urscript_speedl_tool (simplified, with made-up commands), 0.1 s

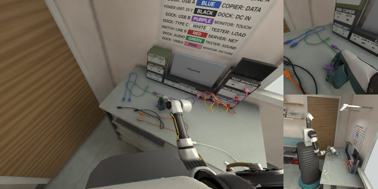R 121 690 439, -49 87 -1, 0 1 100, 4, tips 18 32 107, 18 60 108, 7 43 66, -10 40 58, -21 40 53. Base. Head -6 51. Camera 1493, 0 78 62, 100 0 0

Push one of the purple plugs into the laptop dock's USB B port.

speedl(in_tool([0.007, -0.009, -0.028, 0.00, 0.00, 0.00]), a=5)
rq_move(255)
set_thumb([0.000, 0.000, 0.000])
set_index([0.000, 0.000, 0.000])
set_middle([0.000, 0.010, -0.019])
set_ring([0.000, 0.000, 0.000])
set_little([-0.005, 0.010, -0.008])
set_base([0.000, 0.000, 0.00])
set_head([0.00, 0.00])
